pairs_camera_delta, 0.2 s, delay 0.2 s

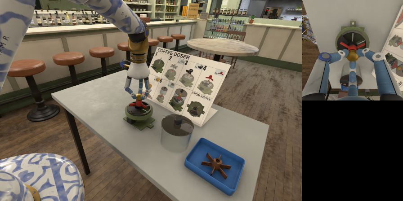R -52 -23 640, -3 85 53, 92 -18 34, 23, tips 0 -20 146, 17 9 146, -17 10 146. Base. Camera 1280, 4 -85 -53

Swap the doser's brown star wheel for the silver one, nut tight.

position x=+1 y=-2 z=-2 rotation rx=-1.5 ry=+42.6 rz=+27.1 grip=-14 thumb thumb_x=+0 thumb_y=+14 thumb_z=-7 index index_x=-19 index_y=-8 index_z=-10 middle middle_x=+17 middle_y=-11 middle_z=-10 | base forward=+0 left=+0 turn_left=+0.0
